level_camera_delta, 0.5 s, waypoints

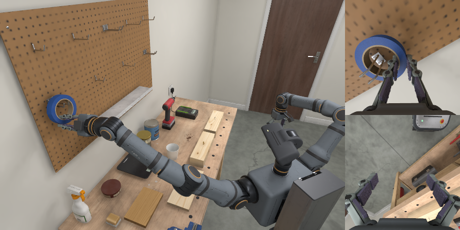R 660 814 1138, 0 100 0, -92 0 -38, 106. L -415 453 687, -92 12 38, -9 86 -50, 17. Camera 1874, 0 52 85, 100 0 0

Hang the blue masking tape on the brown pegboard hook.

R500500500500500500500 L501508500500500500483
